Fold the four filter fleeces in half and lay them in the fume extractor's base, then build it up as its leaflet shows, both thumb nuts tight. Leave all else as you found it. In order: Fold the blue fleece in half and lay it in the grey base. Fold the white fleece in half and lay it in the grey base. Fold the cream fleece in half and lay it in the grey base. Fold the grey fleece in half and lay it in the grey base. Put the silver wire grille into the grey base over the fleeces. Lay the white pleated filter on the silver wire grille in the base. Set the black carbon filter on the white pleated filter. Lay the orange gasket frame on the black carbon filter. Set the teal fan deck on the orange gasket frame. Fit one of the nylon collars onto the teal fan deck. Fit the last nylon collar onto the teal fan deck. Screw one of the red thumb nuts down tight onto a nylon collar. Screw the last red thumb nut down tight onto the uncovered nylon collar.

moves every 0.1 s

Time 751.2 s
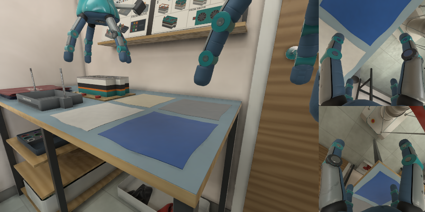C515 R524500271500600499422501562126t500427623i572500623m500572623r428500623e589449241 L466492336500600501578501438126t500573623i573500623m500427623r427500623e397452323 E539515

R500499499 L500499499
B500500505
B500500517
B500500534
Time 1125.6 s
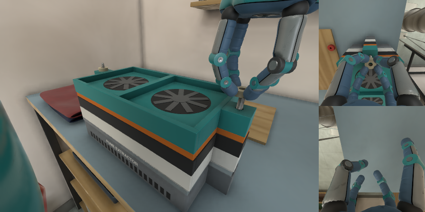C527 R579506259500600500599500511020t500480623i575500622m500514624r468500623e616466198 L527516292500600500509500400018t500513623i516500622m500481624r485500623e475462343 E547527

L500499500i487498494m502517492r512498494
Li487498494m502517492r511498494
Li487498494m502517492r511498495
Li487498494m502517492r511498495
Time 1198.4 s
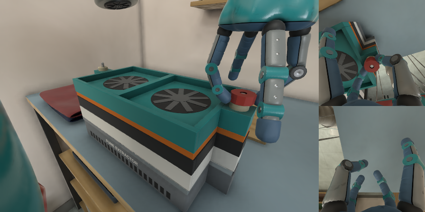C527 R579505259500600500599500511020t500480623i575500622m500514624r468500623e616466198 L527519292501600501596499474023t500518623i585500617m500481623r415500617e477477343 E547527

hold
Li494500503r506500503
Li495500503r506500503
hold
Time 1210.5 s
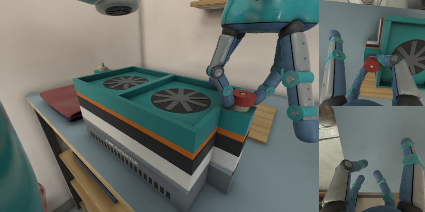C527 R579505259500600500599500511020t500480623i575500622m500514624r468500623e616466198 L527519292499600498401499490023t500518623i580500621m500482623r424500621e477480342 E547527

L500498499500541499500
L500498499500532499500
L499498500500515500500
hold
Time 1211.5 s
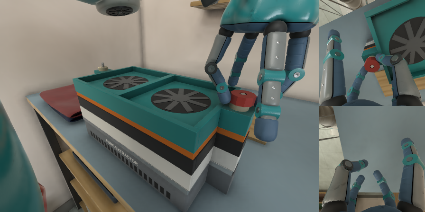C527 R579505259500600500599500511020t500480623i575500622m500514624r468500623e616466198 L527519292499600499403499526025t500519624i580500621m500481624r424500621e477480342 E547527

Lt500504499m500496499
Lr499500499
Lt500502500i508500495m500498500r491500495
Li511500492r486500492
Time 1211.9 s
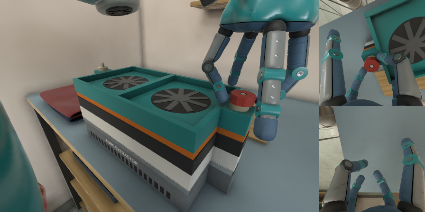C527 R579505259500600500599500511020t500480623i575500622m500514624r468500623e616466198 L527519292499600499403499526032t500523623i581500620m500477623r424500621e477480342 E547527

Li509500494
Li509500493r488500492
Lr491500494
Li506500495
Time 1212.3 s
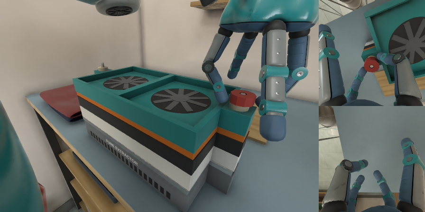C527 R579505259500600500599500511020t500480623i575500622m500514624r468500623e616466198 L527519292499600499403499526033t500523623i592500612m500477623r407500611e477480342 E547527

hold
Li502500498r499500499
Lt500503501i501500500m500498501r501500501
Lt500514504i495500504m500486504r506500505
Lt500531504i487500509m500468504r514500510
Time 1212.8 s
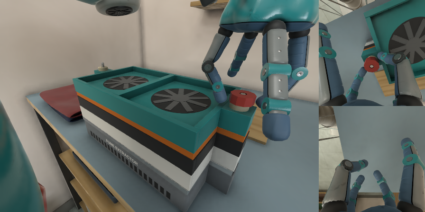C527 R579505259500600500599500511020t500480623i575500622m500514624r468500623e616466198 L527519292499600499403499526039t500527625i594500611m500474625r406500610e477480342 E547527

Lt500540501i481500512m500457500r520500512
Lt500535497i482500510m500462496r518500510
hold
Lt500512496
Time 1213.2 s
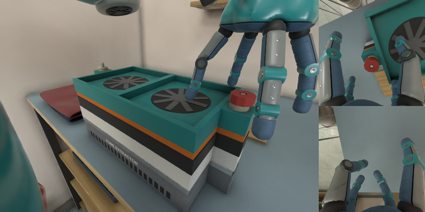C527 R579505259500600500599500511020t500480623i575500622m500514624r468500623e616466198 L527519292499600499403499526118t500566626i577500622m500434626r424500622e477480342 E547527

hold
hold
Lt500489500i491500500m500508500r509500500
L500498499500499500500t500487500i488500500m500512500r512500500e501492500
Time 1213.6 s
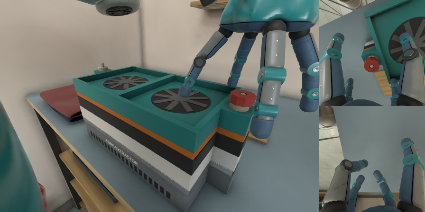C527 R579505259500600500599500511020t500480623i575500622m500514624r468500623e616466198 L527519292499600499403499526126t500572623i571500623m500429623r429500623e477480342 E547527

L500498499500490500500t500488500i488500500m500511500r511500500e498486502
L500498499501479500500t500492499i489500499m500510499r510500499
L499498499501466501500t500494500i489500500m500511500r511500500
L499499499501456501500t500495500i488500500m500511500r511500500
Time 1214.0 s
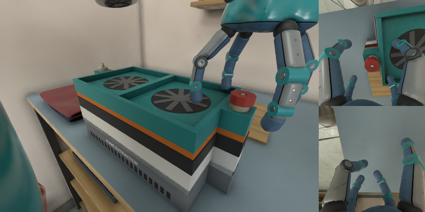C527 R579505259500600500599500511020t500480623i575500622m500514624r468500623e616466198 L528519292499600499400499496100t500557623i556500623m500444623r443500623e477476343 E547527

L499499500501452501500t500495500i488500500m500512500r512500500
L499498500501451501500t500494500i488500500m500511500r512500500
L499498499501450501500t500493500i488500500m500512500r512500500
L500499499501450501500t500492500i488500500m500512500r512500500
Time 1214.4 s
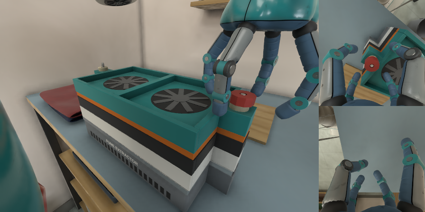C527 R579505259500600500599500511020t500480623i575500622m500514624r468500623e616466198 L527519292499600499428498431080t500551623i543500623m500457623r457500623e477475343 E547527

L500499499501451501500t500491500i488500500m500512500r512500500
L499499500501451501500t500491500i488500500m500512500r512500500
L499498500501451501500t500488500i495500500m500507500r511500500
L499498499501451501500t500488500i495500500m500506500r506500500
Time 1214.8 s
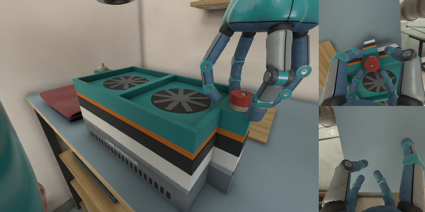C527 R579505259500600500599500511020t500480623i575500622m500514624r468500623e616466198 L527519292498600499492499400057t500540623i530500623m500469623r470500623e477475343 E547527

L499499499501450501500t500488500i496500500m500504500r504500500
L499499499501450500500t500498499i495500499m500505499r504500499
L500499500501451500500t500496498i489500497m500511497r510500497e498494501
L500498500501451501500t500499500i499500500m500502500r502500500
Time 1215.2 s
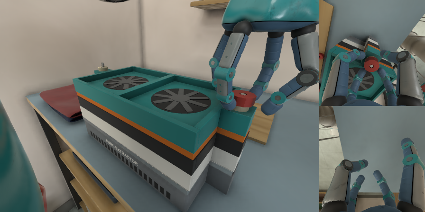C527 R579505259500600500599500511020t500480623i575500622m500514624r468500623e616466198 L527519292499600499561500421042t500531623i525500622m500475623r475500623e476473343 E547527

L499498499501451501500t500493499i495500498m500506498r506500498
L499499499501451501500t500491498i491500497m500509497r509500497
L499499500501451501500t500500501i502500501m500497501r497500501
L500499500501450501500t500501501i505500502m500494502r493500502
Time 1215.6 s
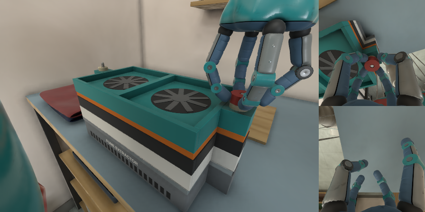C527 R579505259500600500599500511020t500480623i575500622m500514624r468500623e616466198 L527519292499600499598501482029t500523621i520500621m500481621r480500621e476472343 E547527

L500498499501450501500t500503502i508500503m500491502r492500502
L500499499501451501500i505500501m500495501r495500501
L499499499501451501500i502500500m500498500r499500500
L499499499501452501500
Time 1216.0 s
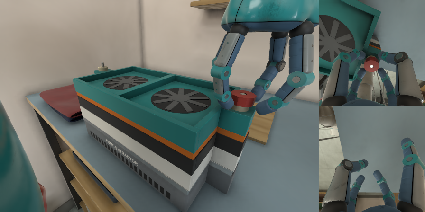C527 R579505259500600500599500511020t500480623i575500622m500514624r468500623e616466198 L528519292499600499590502544039t500526623i526500623m500473623r473500623e476471343 E547527

L499498499500461501500
L499498500500472501500
L500499500500485500500
L500499499500495500500
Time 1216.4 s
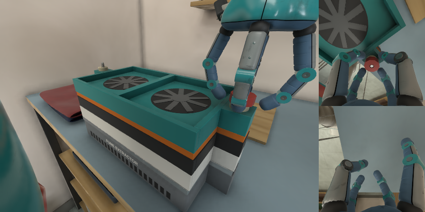C527 R579505259500600500599500511020t500480623i575500622m500514624r468500623e616466198 L528519292499600498555502583039t500526623i526500623m500474623r474500623e476470343 E547527

L499499499500499500500
hold
Lt500495500i496500500m500504500r504500500
Lm500505500r505500500
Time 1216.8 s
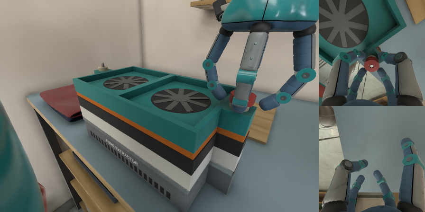C527 R579505259500600500599500511020t500480623i575500622m500514624r468500623e616466198 L527519292499600498554502584036t500524623i525500623m500475623r475500623e476470343 E547527

Lt500495500i495500500r505500500
Lt500495500i495500500m500505500r505500500
Lt500495500i495500500m500505500r505500500
Lt500497500i495500500m500505500r505500500
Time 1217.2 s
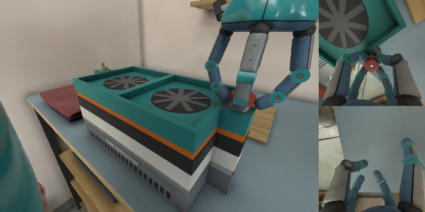C527 R579505259500600500599500511020t500480623i575500622m500514624r468500623e616466198 L528519292499600498554502584027t500520624i520500624m500480624r480500624e476470343 E547527

Lt500498499i499500499m500501499r502500499
Lt500492496i489500495m500511495r511500495
Lt500485492i480500489m500520489r520500489
Lt500481489i475500485m500526485r526500484
Lt500482490i476500486r525500485
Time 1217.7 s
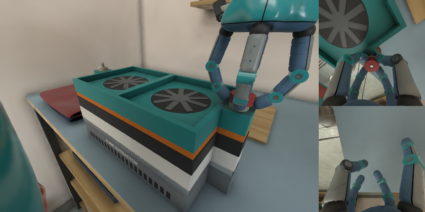C527 R579505259500600500599500511020t500480623i575500622m500514624r468500623e616466198 L527519292499600498554502584024t500518623i519500622m500481622r481500623e476470343 E547527

Lm500524486r524500486
Li477500487
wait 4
L499497499
hold
hold
L499497499500503500500
L499497499500507500500
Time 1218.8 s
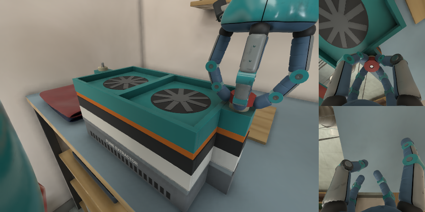C527 R579505259500600500599500511020t500480623i575500622m500514624r468500623e616466198 L527519292499600498556502583023t500518622i518500622m500482622r482500622e476470343 E547527

L499497499500511500500
L499497499500514499500
L499497499500516499500
L499497499500516499500
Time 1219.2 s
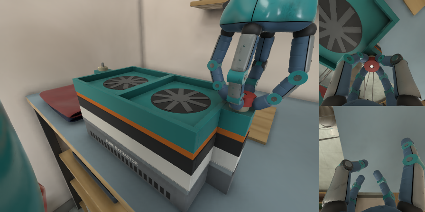C527 R579505259500600500599500511020t500480623i575500622m500514624r468500623e616466198 L527519292499600499571502570023t500518622i518500622m500482622r482500622e476471343 E547527

L499497499500516500500
L499497499500516500500
L499497499500516500500
L499497499500516499500
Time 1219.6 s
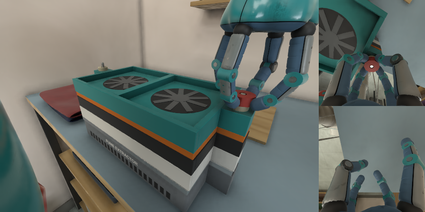C527 R579505259500600500599500511020t500480623i575500622m500514624r468500623e615466198 L527519292498600499586502552023t500518622i518500622m500482622r482500622e476471343 E547527

L499497499499516499500
L499497499499516499500
L499497499500516500500
L499497499500516500500t500488495i484500493m500517492r517500492
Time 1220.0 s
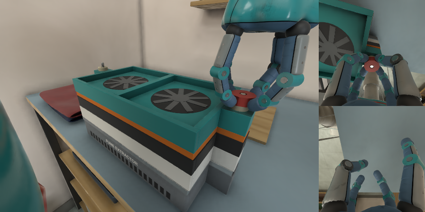C527 R579505259500600500599500511020t500480623i575500622m500514624r468500623e616466198 L527519292499600499596502530023t500518622i518500622m500482622r482500622e476472343 E547527

L499497499500516499500
L499497499500516499500
L499497499500516500500i484500492m500517491
L499497499499515500500
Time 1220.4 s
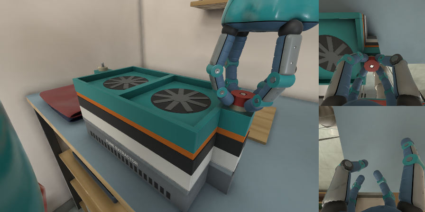C527 R579505259500600500599500511020t500480623i575500622m500514624r468500623e616466198 L527519292498600499600502506023t500518623i519500623m500481623r482500623e477472343 E547527

L499498499499515499500
L499498499500516499500
L499497499500516500500e499497501
L499497499500516500500
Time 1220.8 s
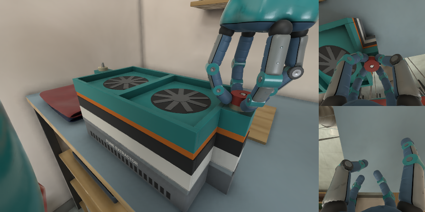C527 R579505259500600500599500511020t500480623i575500622m500514624r468500623e616466198 L527519292499600499598501482023t500518623i519500622m500481622r482500623e477472343 E547527

L499497499500516499500
L499497499500516499500
L499497499499516500500
L499497499499516500500
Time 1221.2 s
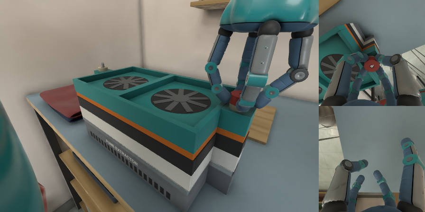C527 R579505259500600500599500511020t500480623i575500622m500514624r468500623e616466198 L527519292499600499591501459023t500518623i519500622m500481622r482500623e476472343 E547527

L499497499500516500500
L499497499500516499500
L499497499500516499500
L499497499499515500500
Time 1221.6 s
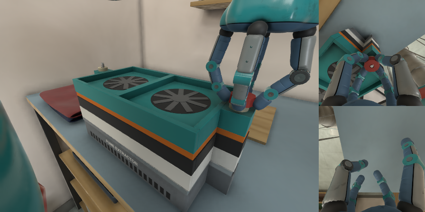C527 R579505259500600500599500511020t500480623i575500622m500514624r468500623e615466198 L527519292499600499581500441023t500518623i519500622m500481622r482500623e476473343 E547527

L499497499499515500500
L499497499500516499500
L499497499500516499500t500486492i481501490m500519490r520501489
L499497499500516500500t500484491i479501488m500521488r522501487
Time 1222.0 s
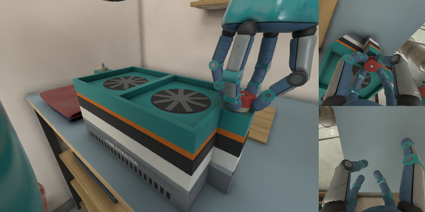C527 R579505259500600500599500511020t500480623i575500622m500514624r468500623e616466198 L527519292499600499565500424023t500518623i519500622m500481622r482500623e476473343 E547527

L499497499500516500500t500482490i477501487m500524486r524501485
L499497499500516500500i477501487r524501485
L499497499499516499500i477501487r524501485
L499497499499516499500i477501487r524501485
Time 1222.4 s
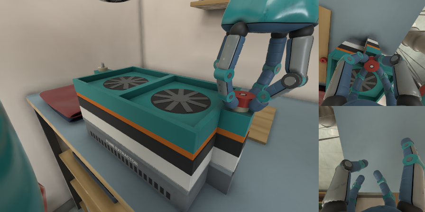C527 R579505259500600500599500511020t500480623i575500622m500514624r468500623e616466198 L527519292499600499545500411022t500518623i518500622m500482622r482500623e477474343 E547527

L499497499500516500500
L499497499500516500500
L499497499500512500500
L499497499499508500500
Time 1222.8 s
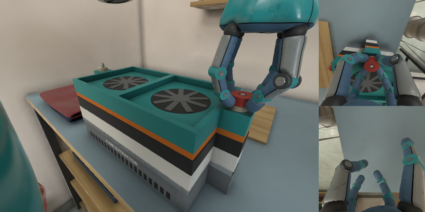C527 R579505259500600500599500511020t500480623i575500622m500514624r468500623e615466198 L527519292499600499523499403022t500518623i518500622m500482622r482500622e477474343 E547527

L499497499500506500500
L499497499500506500500
L499497499500506500500
L499499499500498500500
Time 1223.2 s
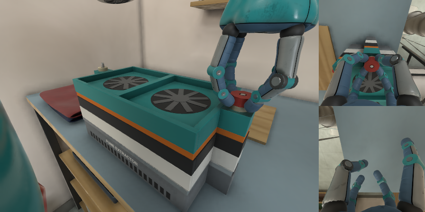C527 R579505259500600500599500511020t500480623i575500622m500514624r468500623e615466198 L527519292498600499515499401022t500518623i518500622m500482622r482500622e477474343 E547527

hold
L499498499
Li477501487m500523487r524501486
hold
L499498499500501500500
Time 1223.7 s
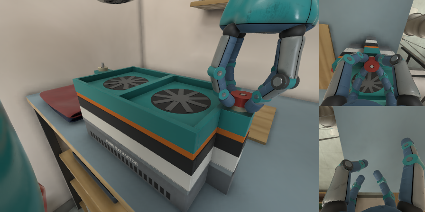C527 R579505259500600500599500511020t500480623i575500622m500514624r468500623e616466198 L527519292499600499518499402022t500518623i518500622m500482622r482500622e477474343 E547527

L499498499500502500500
L499498499500504500500
L499498499500506500500
L499498499500507500500
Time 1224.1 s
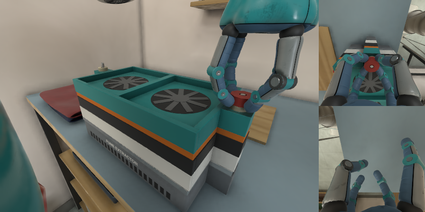C527 R579505259500600500599500511020t500480623i575500622m500514624r468500623e616466198 L527519292499600499513500401022t500518623i518500622m500482622r482500622e477474343 E547527

L499498499499507500500
L499498499499506500500
L499498499500505500500
L499498499500504500500
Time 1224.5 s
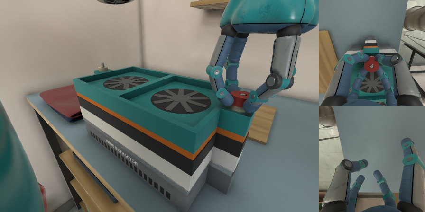C527 R579505259500600500599500511020t500480623i575500622m500514624r468500623e616466198 L527519292498600499505499400022t500518623i518500622m500482622r482500622e477475343 E547527

L499498499500503500500i477501487r524501486
L499498499500503500500i477501487r524501486
L499498499500504500500i477501487r524501486
Li477501487r524501486
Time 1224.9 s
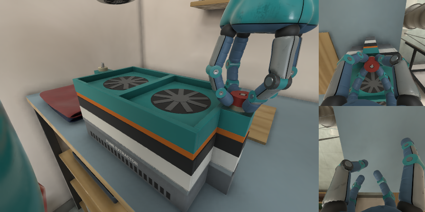C527 R579505259500600500599500511020t500480623i575500622m500514624r468500623e616466198 L527519292498600499502499400022t500518623i518500622m500482622r482500622e477475343 E547527

L499498499500503500500i477501487r524501486
L499498499500503500500i477501487r524501486
L499498499500504500500i477501487r524501486
Li477501487r524501486
